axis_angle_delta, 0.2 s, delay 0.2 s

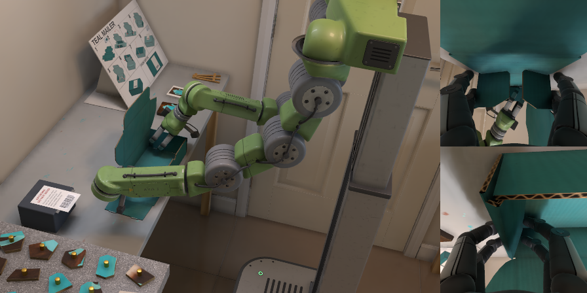R 562 -89 33, 51 -5 -86, 6 100 -2, 29, tips 19 -21 146, 18 23 146, -18 21 145, -18 -22 146. L 541 125 27, -4 -79 -61, 100 -5 0, 126, tips 18 76 146, 18 -76 145, -18 -74 146, -18 76 145. Base. Camera 62 1290 1135, 16 -78 -61, -96 -26 7

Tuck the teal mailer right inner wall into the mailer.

right position: 0.0 -0.1 0.5; rotation: -0.01 -1.00 0.01 17.8; gripper: 0.1; thumb: 0.0 0.9 -0.3; index: 0.0 -1.8 -0.6; middle: 0.0 -1.6 -0.5; ring: 0.0 1.5 -0.5
left position: 0.0 0.0 0.0; rotation: 0.11 -0.16 -0.98 0.2; thumb: 0.0 0.0 0.0; index: 0.0 0.0 0.0; middle: 0.0 0.3 0.1; ring: 0.0 -0.6 0.2
base: 0.0 0.0 0.0
